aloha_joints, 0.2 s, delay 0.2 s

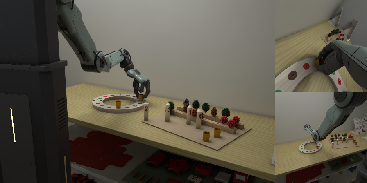R joints 4 37 57 -37 -98 94, 694 -164 57, 0 0 -100, -20 -98 0, 20, tips 20 37 148, 31 76 149, 8 76 150, -14 52 67. Torso joints 647. Base. Camera -813 -559 506, 93 26 -26, 27 -96 1
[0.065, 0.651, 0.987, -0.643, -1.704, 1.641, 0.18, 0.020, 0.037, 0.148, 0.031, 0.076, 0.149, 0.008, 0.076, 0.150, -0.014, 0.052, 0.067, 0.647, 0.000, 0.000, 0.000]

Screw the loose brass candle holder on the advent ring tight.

[0.064, 0.672, 0.949, -0.639, -1.718, 1.688, 0.20, 0.020, 0.036, 0.148, 0.031, 0.079, 0.150, 0.008, 0.077, 0.150, -0.014, 0.052, 0.067, 0.647, 0.000, 0.000, 0.000]
